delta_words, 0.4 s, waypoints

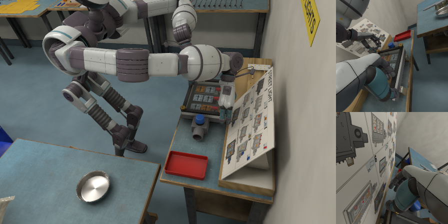R 176 852 778, -1 100 0, -35 0 -94, 40, tips 22 28 154, 33 88 155, 9 89 155. L 21 852 1077, 0 100 0, -33 0 94, 39, tips 21 -28 153, 34 -88 154, 9 -88 154. Base. Camera 1769, -8 71 70, 99 12 0

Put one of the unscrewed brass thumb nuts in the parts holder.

R left 18 away 36 tipaway 0 close 1t500501500m500500500 L right 18 away 34 tipaway 0 close 1t500500500i500500500m500500500 B500500500
